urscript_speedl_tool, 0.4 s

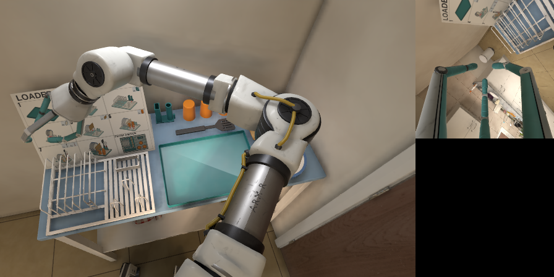R -395 533 341, -74 67 -8, 34 27 -90, 42, tips 0 -27 200, 24 14 200, -24 14 200. Base. Camera 899, 4 84 54, 100 -5 0

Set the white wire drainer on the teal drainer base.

speedl(in_tool([0.011, 0.025, 0.006, -0.51, 0.43, -1.08]), a=5)
rq_move(194)
set_thumb([0.000, 0.000, 0.000])
set_index([0.000, 0.000, 0.000])
set_middle([0.000, 0.000, 0.000])
set_base([0.000, 0.000, 0.000])
